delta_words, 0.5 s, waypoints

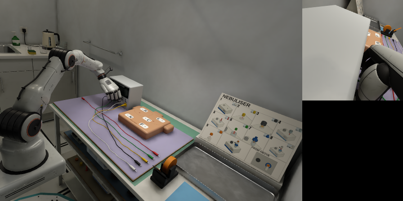R -178 577 1233, 24 95 18, 72 -5 -69, 7, tips 24 46 154, 25 88 156, 9 61 101, -14 57 87, -31 56 79. Base. Camera 1424, 7 39 92, 99 -16 0

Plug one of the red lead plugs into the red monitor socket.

R left 22 up 24 near 23 close 1t500500500i500500500m500501504r500500507l500500504
